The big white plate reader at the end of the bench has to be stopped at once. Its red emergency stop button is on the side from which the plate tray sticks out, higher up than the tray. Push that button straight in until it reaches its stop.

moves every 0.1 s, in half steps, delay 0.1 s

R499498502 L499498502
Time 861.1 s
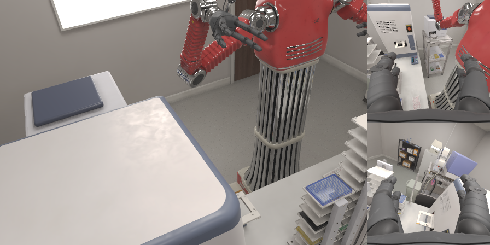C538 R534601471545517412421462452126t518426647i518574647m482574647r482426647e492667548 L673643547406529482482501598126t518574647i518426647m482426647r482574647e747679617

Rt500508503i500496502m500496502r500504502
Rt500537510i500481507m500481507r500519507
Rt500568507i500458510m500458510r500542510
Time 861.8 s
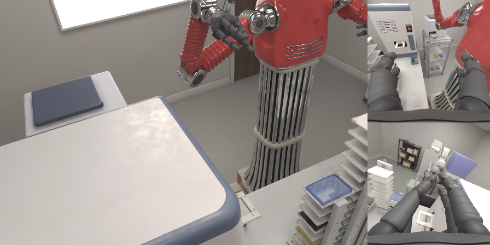C538 R534601471545518412421462452000t518518647i518527657m482523657r482477657e492667548 L673643547406529482482501598126t518574647i518426647m482426647r482574647e747679617

Rt499516488i500486498m500498499r500502499
Rt495504495i500471489m500491491r500509491
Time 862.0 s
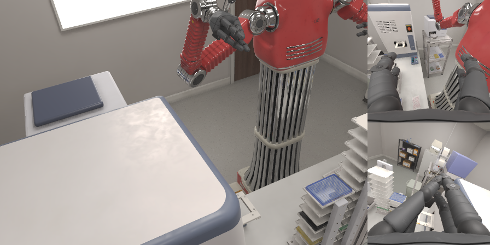C538 R534601471545517412421462452000t518523644i518533658m482512656r482488656e492667548 L673643548406529482482501598126t518574647i518426647m482426647r482574647e747679617

Rt488488502i500475473m500494475r500506475
Rt484478503i500481458m500501459r500499459
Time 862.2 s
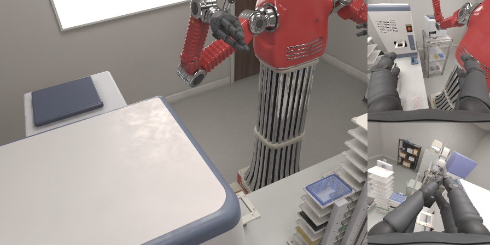C538 R534601471545517412421462452000t516520645i518527655m482506651r482494651e492667548 L673643547406529482482501598126t518574647i518426647m482426647r482574647e747679617

Rt487478502i500487460m500504463r500496463
Rt495489500i500499476m500502477r500498477
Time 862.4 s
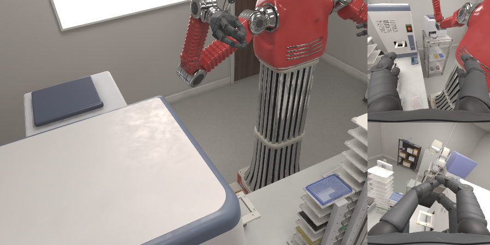C538 R534601471545517412421462452000t504506647i518510627m482507624r482493625e492667548 L673643547406529482482501598126t518574647i518426647m482426647r482574647e747679617

Rt498496499i500504491m500502493r500498493
Rt499500499i500502495m500503497r500497497
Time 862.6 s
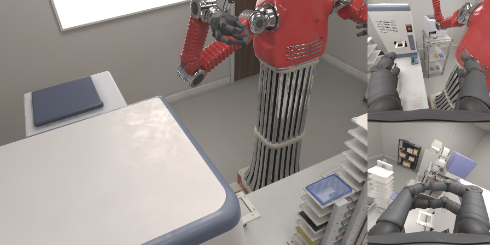C538 R534601471545517412421462452000t501499646i518512613m482508611r482492611e492667548 L673643548406529482482501598126t518574647i518426647m482426647r482574647e747679617

Rt499500500m500503497r500497497
R495504497500504500500t500501500i500499498m500502498
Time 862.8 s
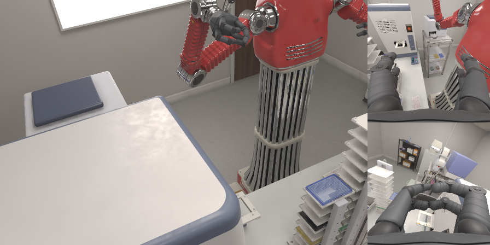C538 R534601471545517412421462452000t501499646i518513611m482509610r482491610e492667548 L673643547406529482482501598126t518574647i518426647m482426647r482574647e747679617

R488518489501510498500
R478536482502520496500
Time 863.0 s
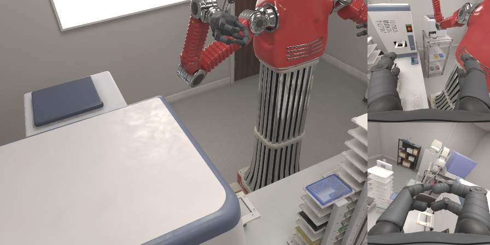C538 R533602471543518411420462454000t500499646i518512609m482511608r482489608e492669549 L673643548406529482482501598126t518574647i518426647m482426647r482574647e747679617

R472552477502528496500t500500501i500499499
R470566476500532496500
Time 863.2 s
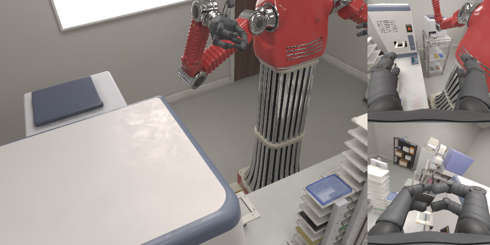C538 R530607468535518408415464461000t501500646i518512609m482511608r482489608e494673550 L673643547406529482482501598126t518574647i518426647m482426647r482574647e747679617

R470574476500534496500
R473576477502534496500
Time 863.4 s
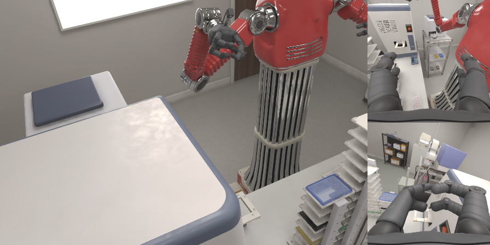C538 R527615465524517404411466471000t500500647i518511608m482511608r482488608e497681553 L673643547406529482482501598126t518574647i518426647m482426647r482574647e747679617

R474578480502534496500
R475580483502536496500
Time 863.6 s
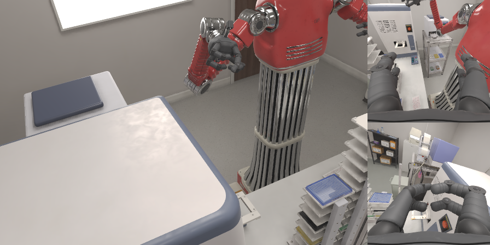C538 R523624463512518402407467483000t500500647i518511608m482511608r482488608e501687556 L673643548406529482482501598126t518574647i518426647m482426647r482574647e747679617

R477580484503536495500e530550529
R479580485503536495500
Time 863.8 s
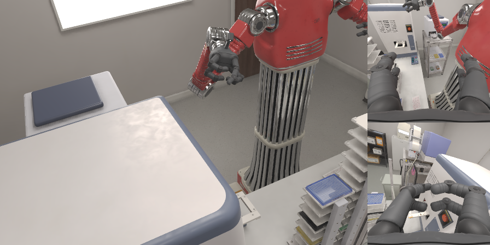C538 R520633461499518402405468495000t500500647i518511608m482511608r482488608e504693559 L673643547406529482482501598126t518574647i518426647m482426647r482574647e747679617

R478582486502536496500
R476582486502536496500
